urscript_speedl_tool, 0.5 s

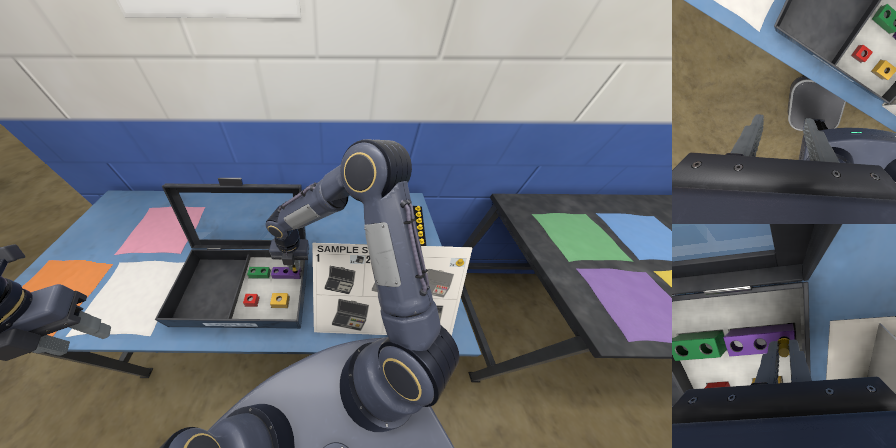R -140 663 392, 0 100 0, 100 0 -2, 12. L -434 416 104, 0 100 0, 91 0 42, 50. Base. Head -24 49. Camera 748, 0 75 66, 100 0 0

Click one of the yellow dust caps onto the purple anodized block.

speedl(in_tool([-0.001, 0.001, 0.013, 0.00, 0.00, 0.00]), a=5) # right
rq_move(255) # right
speedl(in_tool([0.000, 0.000, 0.000, 0.00, 0.00, 0.00]), a=5) # left
rq_move(140) # left
set_base([0.000, 0.000, 0.000])
set_head([0.00, 0.00])
